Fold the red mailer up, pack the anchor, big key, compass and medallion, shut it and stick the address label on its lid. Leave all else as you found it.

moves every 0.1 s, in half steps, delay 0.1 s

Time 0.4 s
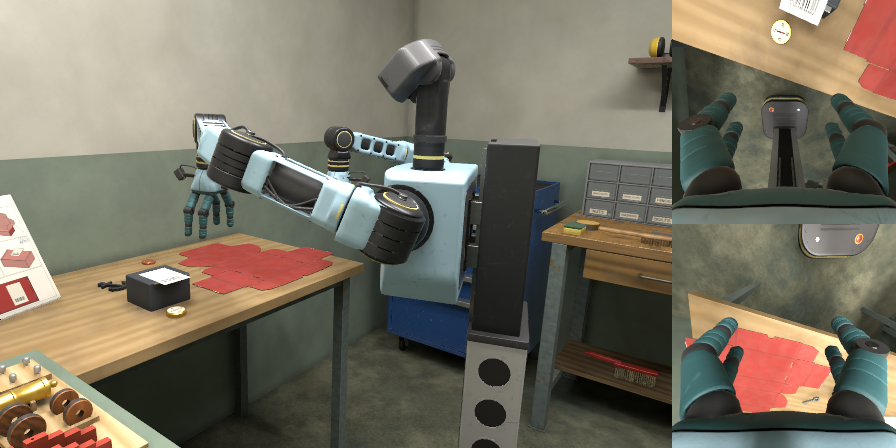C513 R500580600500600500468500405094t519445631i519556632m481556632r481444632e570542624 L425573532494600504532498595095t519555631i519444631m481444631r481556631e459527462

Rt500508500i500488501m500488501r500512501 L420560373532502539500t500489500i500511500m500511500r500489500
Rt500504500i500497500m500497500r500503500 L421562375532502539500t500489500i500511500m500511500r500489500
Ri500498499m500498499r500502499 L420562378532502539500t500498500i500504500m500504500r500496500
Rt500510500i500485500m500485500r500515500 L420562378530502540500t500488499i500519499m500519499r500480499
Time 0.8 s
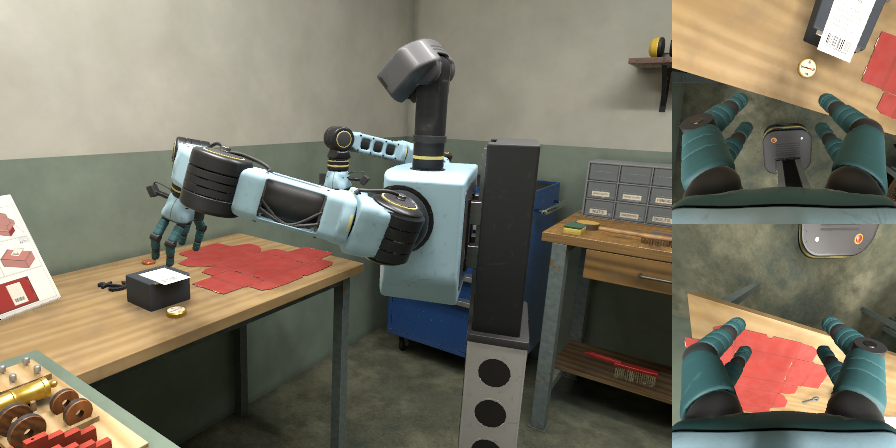C513 R500580599500600500468500405080t519452631i519548632m481548632r481452632e570542624 L410584511471593524535487593070t519542631i519456631m481456631r481544631e457534428

Rt500500499i500501500m500501500r500499500 L437550398524502532500t500497500i500504500m500504500r500496500
Ri500502499m500502499r500498499 L462530434t500485498i500521497m500521497r500479497
Rt500495500 L484514470507500510500t500503500i500495500m500495500r500505500
R503500501 Li500494500m500494500
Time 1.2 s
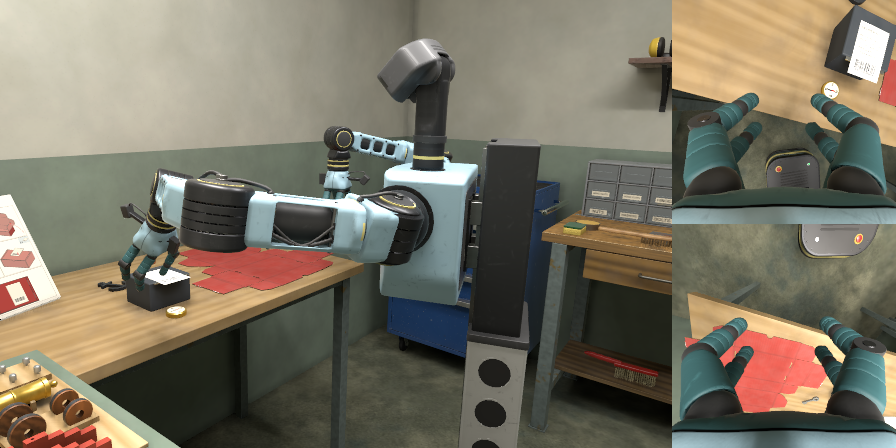C513 R500580599500600500468500405077t519453631i519547631m481547631r481453631e570542624 L401590498459585534537482591046t519532631i519470631m481470631r481530631e461540413

hold
Ri500501500m500501500r500499500
hold
hold
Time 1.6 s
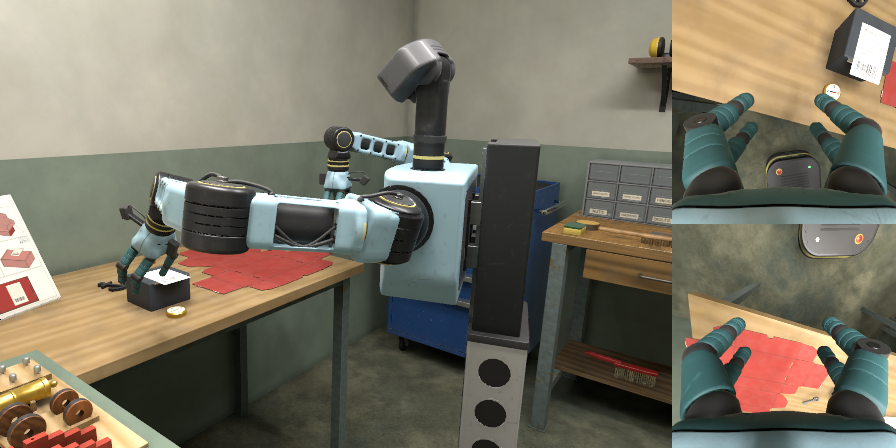C513 R500580600500600500468500405079t519452631i519548631m481548631r481452631e570542624 L401591498459585534537482591062t519539631i519461631m481461631r481539631e462541413

R503498498 L502496496
R505498497
hold
hold
hold
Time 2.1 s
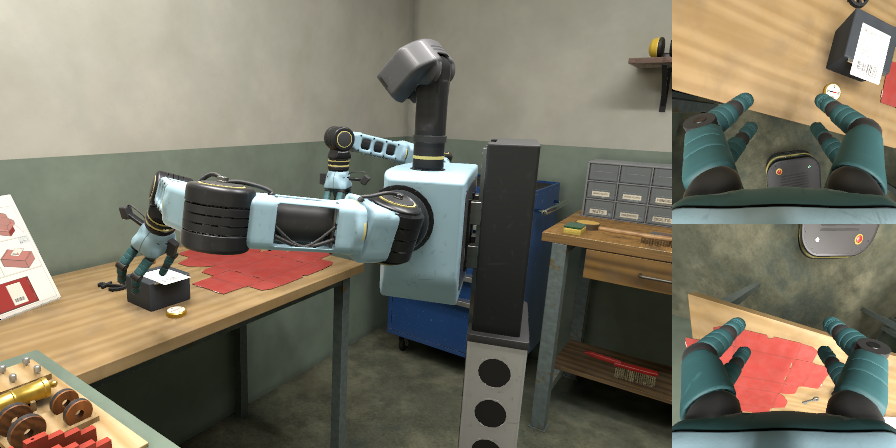C513 R500580599500600500468500405080t519452631i519548631m481548631r481452631e570542624 L401590498459585534537482591063t519540631i519460631m481460631r481540631e462540413

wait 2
R496500501502500503500
R479500505504502509500
R457500512506502520500
R430500522510504529500
